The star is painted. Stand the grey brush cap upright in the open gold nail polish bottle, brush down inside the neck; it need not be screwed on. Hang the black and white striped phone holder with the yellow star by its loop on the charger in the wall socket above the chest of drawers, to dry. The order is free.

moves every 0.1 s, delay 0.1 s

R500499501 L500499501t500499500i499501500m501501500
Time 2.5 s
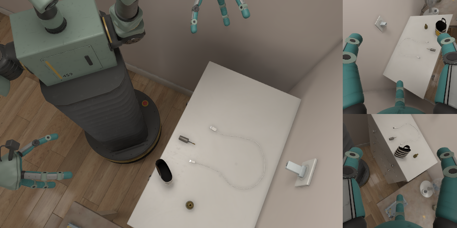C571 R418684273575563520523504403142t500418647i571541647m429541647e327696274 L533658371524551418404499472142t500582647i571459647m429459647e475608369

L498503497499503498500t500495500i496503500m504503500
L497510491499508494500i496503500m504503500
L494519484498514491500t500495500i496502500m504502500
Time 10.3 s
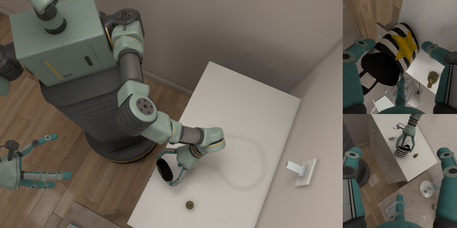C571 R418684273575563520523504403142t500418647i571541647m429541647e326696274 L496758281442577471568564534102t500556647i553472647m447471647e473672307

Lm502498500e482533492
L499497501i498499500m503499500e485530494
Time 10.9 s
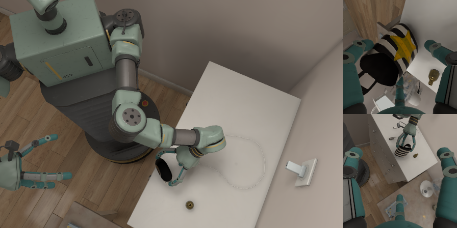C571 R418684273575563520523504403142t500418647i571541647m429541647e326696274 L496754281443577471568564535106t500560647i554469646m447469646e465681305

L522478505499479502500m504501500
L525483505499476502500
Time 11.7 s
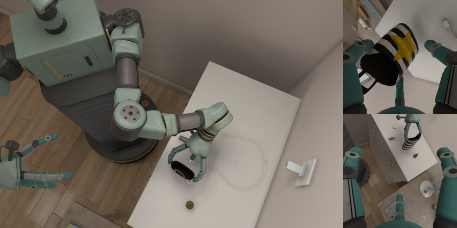C571 R418684273575563520523504403142t500418647i571541647m429541647e326696274 L511743282463575445541566562106t500560647i553469647m447469647e467678305

L525488504498475500500i494502500
L525488504499475500500
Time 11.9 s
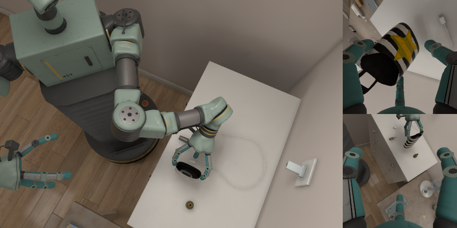C571 R418684273575563520523504403142t500418647i571541647m429541647e326696274 L515742282471574439532567567105t500560647i553470647m447470647e466680305

L524488504498475500500
L524488504498475500500
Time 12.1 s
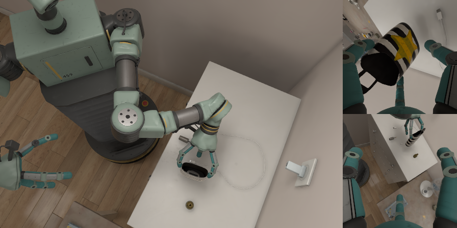C571 R418684273575563520523504403142t500418647i571541647m429541647e326696274 L520740283480574436522567570105t500560647i553470647m447470646e465682304

L524488504498475500500
L525487504498475500500i493501500m506501500e491523498
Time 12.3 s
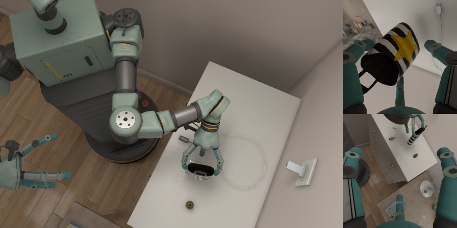C571 R418684273575563520523504403142t500418647i571541647m429541647e326696274 L524738283489573433512568572105t500560647i553470647m447470646e464685304

L525488504498475500500m507501500e491526498
Re500500500 L524488503498475500500e491526499
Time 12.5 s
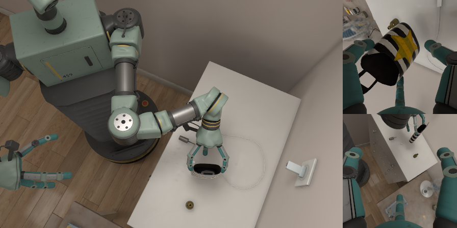C571 R418684273575563520523504403142t500418647i571541647m429541647e326696274 L528736283498573431502569573105t500560647i553470646m447470646e463689304

L524488503498475500500
L524488503498474500500
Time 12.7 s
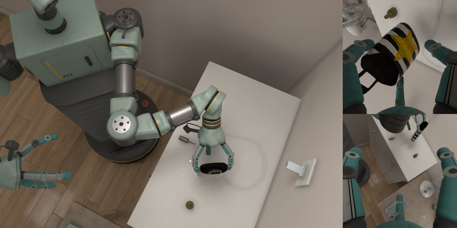C571 R418684273575563520523504403142t500418647i571541647m429541647e326696274 L532734283508572431492570571105t500560647i553470646m447470646e461692303

L525488503498474500500e494534502
L525487503498474500500m508500501e496536503
